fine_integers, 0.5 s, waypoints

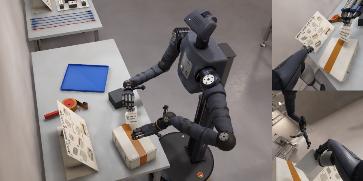R 452 10 234, 20 89 -42, 9 41 91, 0, tips 16 48 121, 22 56 126, 6 57 125, -12 48 119, -28 52 109. L 415 259 247, 1 1 -100, -95 31 -1, 96, tips 15 36 106, 21 -130 107, 4 -130 108, -12 -131 104, -30 -124 85. Base. Camera 758 1209 1648, -19 -68 -71, -97 25 2
45199,963,23357,2800,25357,16195,0,1642,4825,12107,2204,5593,12565,624,5703,12520,-1154,4822,11912,-2766,5189,10861,41540,25856,24721,-18325,25326,-24,9600,1484,3619,10570,2092,-13000,10720,385,-13009,10812,-1245,-13085,10429,-3032,-12410,8458,0,0,0

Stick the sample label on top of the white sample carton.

44170,10681,21730,-2048,27155,17191,3,2089,6849,11082,1904,3093,11165,524,4103,11520,-1170,4865,11962,-2755,5237,10909,41160,25570,23644,-18391,25442,-52,9600,1492,3613,10573,2096,-13018,10672,388,-13031,10783,-1238,-13092,10474,-3026,-12443,8384,-21,-1,-4
